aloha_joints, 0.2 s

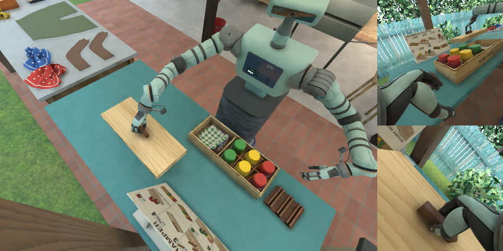R joints 64 39 -31 67 64 -83 52, 693 -250 902, 0 0 -100, 100 -2 0, 14, tips 12 25 104, 17 51 105, 3 51 105. L joints -26 47 40 108 131 -90 3, 279 455 868, -6 -51 -86, -97 24 -8, 52, tips 12 -7 105, 18 -72 105, 4 -72 105. Torso joints 219. Base. Camera 906 194 1646, -44 -33 -83, -68 73 7
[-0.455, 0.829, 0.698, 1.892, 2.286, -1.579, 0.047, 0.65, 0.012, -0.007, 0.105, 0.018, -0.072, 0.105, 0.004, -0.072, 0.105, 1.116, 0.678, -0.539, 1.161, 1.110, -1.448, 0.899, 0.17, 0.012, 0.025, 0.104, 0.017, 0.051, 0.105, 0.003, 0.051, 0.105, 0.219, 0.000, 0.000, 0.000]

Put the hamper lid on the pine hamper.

[-0.456, 0.828, 0.698, 1.892, 2.286, -1.580, 0.046, 0.65, 0.012, -0.007, 0.105, 0.018, -0.072, 0.105, 0.004, -0.072, 0.105, 1.116, 0.680, -0.538, 1.170, 1.113, -1.457, 0.906, 0.00, 0.016, 0.060, 0.086, 0.017, 0.028, 0.094, 0.004, 0.039, 0.100, 0.220, 0.000, 0.000, 0.000]
